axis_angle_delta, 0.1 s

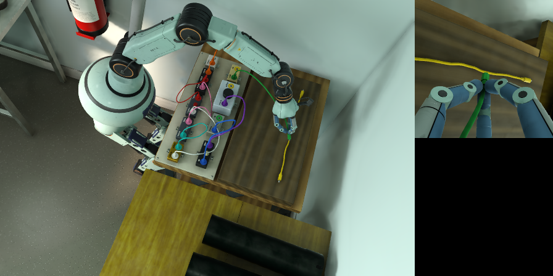R 632 -39 921, 40 -28 -87, -24 -95 19, 3, tips 0 -11 147, 9 5 147, -7 4 147. Base. Camera 441 -784 2196, -7 43 -90, 95 31 8

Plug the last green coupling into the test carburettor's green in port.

position: -4.7 0.4 0.6; rotation: 0.67 0.56 -0.49 11.3; gripper: 0.1; thumb: 0.0 0.1 -0.1; index: -0.2 -0.1 -0.1; middle: 0.0 0.0 0.0
base: 0.0 0.0 0.0
